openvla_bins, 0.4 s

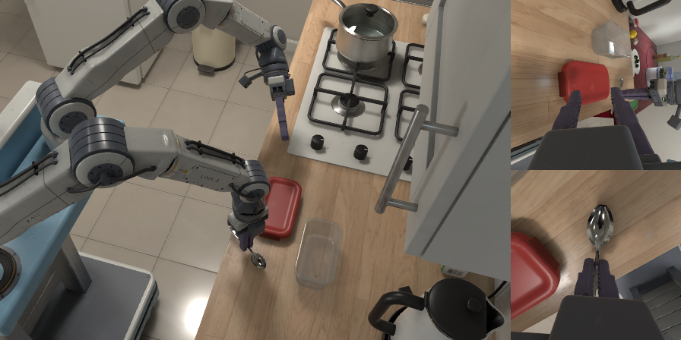R -21 171 1161, -4 61 79, -81 44 -39, 5. L 72 -89 1251, 14 98 -13, -10 -12 -99, 36. Camera 1056, 4 -61 -79

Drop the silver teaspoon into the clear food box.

154 106 94 138 152 144 0 128 128 128 128 128 128 115
